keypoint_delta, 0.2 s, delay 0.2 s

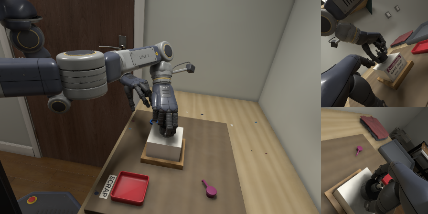R 53 383 548, 0 100 0, 21 0 -98, 53, tips 15 13 124, 23 81 126, 6 81 126, -10 40 66, -21 39 60. L -43 389 678, 40 82 -40, -58 57 58, 96, tips 15 12 123, 24 -104 125, 6 -106 125, -10 -40 66, -21 -39 60. Base. Camera 514, 4 49 87, 100 -8 0

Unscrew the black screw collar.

R501499500503501473497501527t503538490i499479496m500480495r500500497l501500497 L500500500500500500501500501t500500500i500498499m500501500r500500500l499500500 B500500500
